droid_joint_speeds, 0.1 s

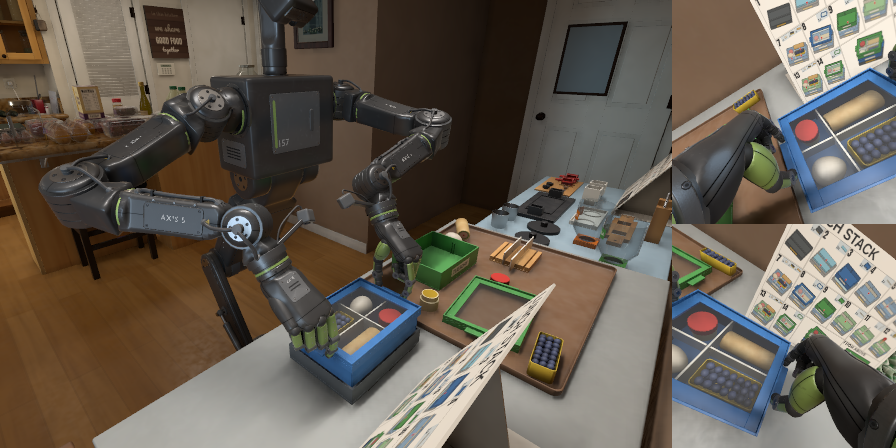R joints 41 68 -53 108 55 -53 45, 487 -309 90, -4 16 -99, 100 0 -4, 30, tips 12 16 124, 14 78 125, 6 44 73, -10 40 65, -22 39 58. L joints 81 7 -103 92 43 -70 103, 486 -97 91, -3 -18 -98, -100 -1 3, 30, tips 12 -16 124, 14 -78 125, 7 -44 73, -10 -41 65, -21 -40 58. Torso joints 449. Base. Camera 841 -636 512, -63 67 -40, 73 69 0

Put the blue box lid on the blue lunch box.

[0.00, 0.00, 0.00, 0.00, 0.00, 0.00, 0.00, 0.68, 0.000, 0.000, 0.000, 0.000, 0.000, 0.000, 0.000, 0.000, 0.000, 0.000, 0.000, 0.000, 0.000, 0.000, 0.000, 0.00, 0.00, 0.00, 0.00, 0.00, 0.00, 0.00, 0.68, 0.000, 0.000, 0.000, 0.000, 0.000, 0.000, 0.000, 0.000, 0.000, 0.000, 0.000, 0.000, 0.000, 0.000, 0.000, 0.000, 0.000, 0.000, 0.00]
